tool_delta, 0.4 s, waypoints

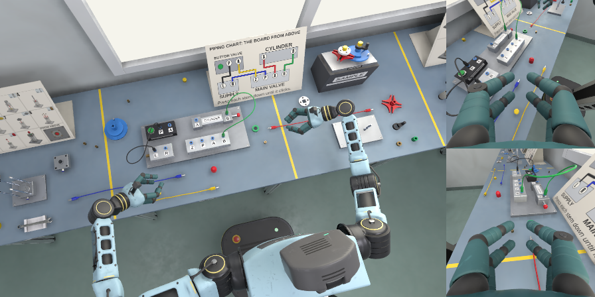R 280 1174 442, -88 46 -12, -13 1 99, 18, tips 19 -17 131, 19 17 131, -19 17 131, -19 -17 131. L -239 1092 178, 60 62 50, 64 0 -77, 18, tips 19 17 131, 19 -17 131, -19 -17 131, -19 17 131. Base. Camera 1302, 0 96 28, 100 0 0

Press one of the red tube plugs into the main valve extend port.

R458533550508502495499i500500500m500500500r500500500 L500500500500500500499t500500499i500501500m500499500r500500500 B500500500
